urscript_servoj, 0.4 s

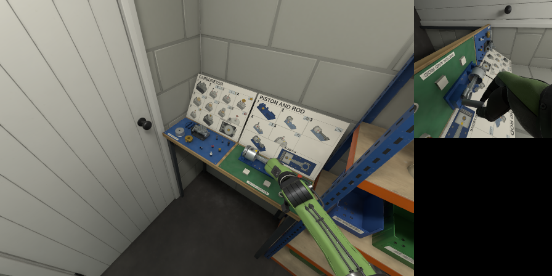R joints -10 36 114 -43 -29, 508 -386 119, 50 -69 -53, 81 59 0, 4, tips 15 34 124, 16 60 125, 7 45 62, -10 43 56. Torso joints 827. Base. Camera 131 -13 703, 71 -11 -69, -15 -99 0
servoj([-0.1709, 0.6352, 1.9864, -0.7539, -0.5143])
rq_move(245)
set_thumb([0.015, 0.034, 0.124])
set_index([0.016, 0.060, 0.125])
set_middle([0.007, 0.045, 0.062])
set_ring([-0.010, 0.043, 0.056])
set_torso([0.827])
set_base([0.000, 0.000, 0.0000])

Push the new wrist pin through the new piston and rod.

servoj([0.1432, 0.3862, 1.8403, -0.9188, -0.7594])
rq_move(255)
set_thumb([0.016, 0.042, 0.122])
set_index([0.017, 0.052, 0.123])
set_ring([-0.010, 0.043, 0.055])
set_base([0.000, 0.000, 0.0002])
